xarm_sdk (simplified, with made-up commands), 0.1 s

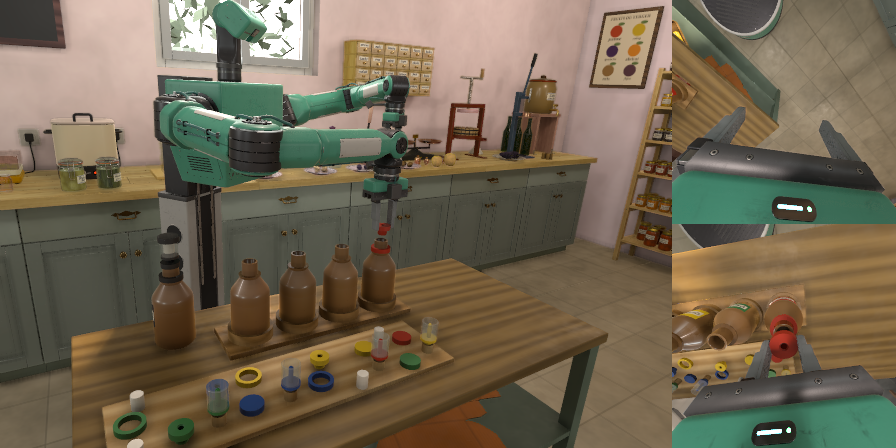R 601 -89 242, 0 0 -100, 55 83 0, 38. L 462 385 381, 0 0 -100, 0 100 0, 110. Base. Camera 929 -1141 578, -38 87 -30, 91 41 4
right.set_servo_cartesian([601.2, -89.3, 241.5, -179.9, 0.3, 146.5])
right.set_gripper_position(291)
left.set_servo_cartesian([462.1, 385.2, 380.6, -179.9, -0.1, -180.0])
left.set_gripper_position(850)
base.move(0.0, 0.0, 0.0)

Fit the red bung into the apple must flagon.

right.set_servo_cartesian([601.0, -89.8, 231.7, -179.9, 0.3, 146.5])
right.set_gripper_position(1)
left.set_servo_cartesian([462.1, 385.0, 380.6, -180.0, 0.0, -180.0])
